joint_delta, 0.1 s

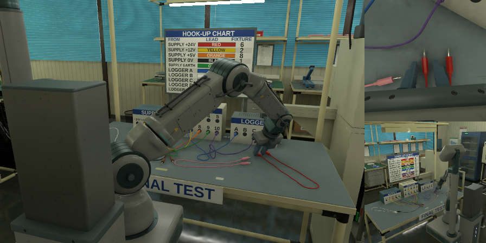R joints 49 51 14 75 24 49 -90, 622 -348 16, 42 27 -87, 55 -83 0, 28. Torso joints 414. Base. Camera -499 -311 466, 93 26 -28, 27 -96 0

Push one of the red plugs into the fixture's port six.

R501499500501500500500472 B500500500
